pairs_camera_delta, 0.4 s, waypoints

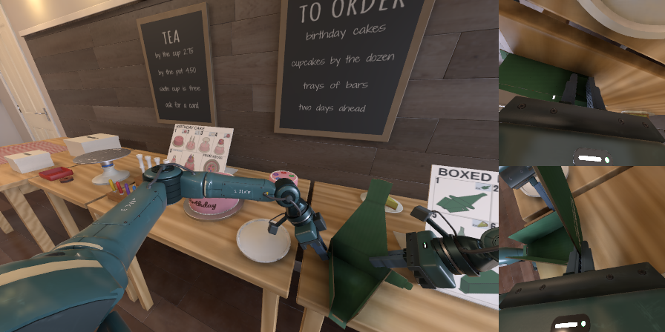R 313 232 409, -54 47 70, 64 -31 70, 2. L 205 238 464, 54 82 18, 26 -37 89, 19. Base. Head 32 23. Camera 430, 0 -92 -39

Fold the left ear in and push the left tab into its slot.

R: position x=+0 y=+0 z=+0 rotation rx=+0.1 ry=+0.0 rz=+0.0 grip=+2 | L: position x=+3 y=+0 z=-1 rotation rx=+0.1 ry=+8.6 rz=+3.7 grip=-1 | base forward=+0 left=+0 turn_left=+0.0
